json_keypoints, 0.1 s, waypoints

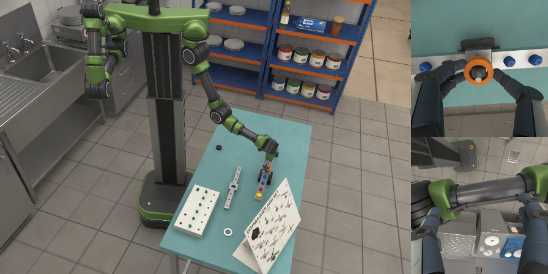R 253 -201 1659, 0 0 -100, 100 0 0, 126, tips 0 -75 146, 12 74 147, -12 74 147. L 297 701 973, 0 -1 -100, -91 42 0, 39, tips 0 28 145, 12 -28 147, -12 -28 146. Base. Camera 1689 402 2451, -73 -5 -68, -9 100 3
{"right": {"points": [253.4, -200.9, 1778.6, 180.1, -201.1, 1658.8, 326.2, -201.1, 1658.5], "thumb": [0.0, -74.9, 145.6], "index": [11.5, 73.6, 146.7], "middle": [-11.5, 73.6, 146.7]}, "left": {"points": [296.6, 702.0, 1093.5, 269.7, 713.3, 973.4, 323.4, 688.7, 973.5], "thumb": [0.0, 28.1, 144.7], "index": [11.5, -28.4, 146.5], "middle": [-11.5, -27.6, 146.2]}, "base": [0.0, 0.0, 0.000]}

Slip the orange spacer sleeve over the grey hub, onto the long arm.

{"right": {"points": [253.8, -200.1, 1778.6, 180.7, -200.1, 1658.7, 326.8, -200.1, 1658.6]}, "left": {"points": [297.2, 700.6, 1082.6, 276.1, 709.8, 962.7, 317.1, 691.4, 962.5], "thumb": [0.0, 12.6, 140.1], "index": [11.5, -14.7, 142.8], "middle": [-11.5, -16.2, 143.7]}, "base": [-0.5, -0.2, 0.000]}
